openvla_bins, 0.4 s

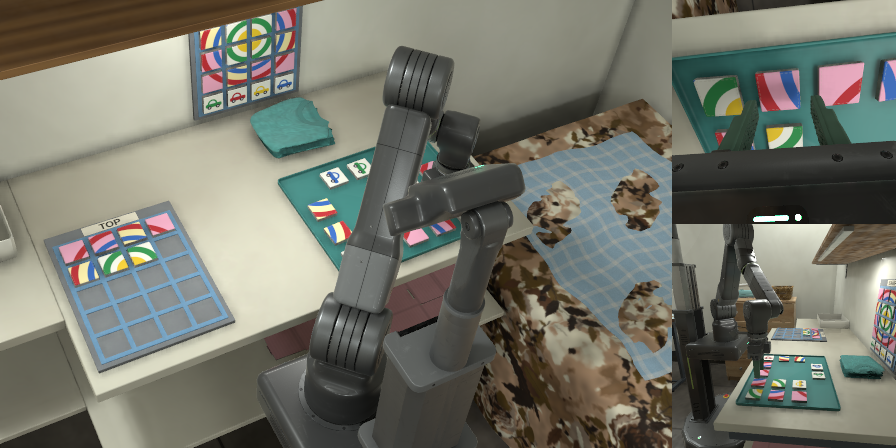R 230 -31 1973, -8 68 73, -88 30 -37, 53. Base. Camera 1473, 7 -67 -74

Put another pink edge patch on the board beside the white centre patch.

132 134 136 128 128 128 122 128 128 128
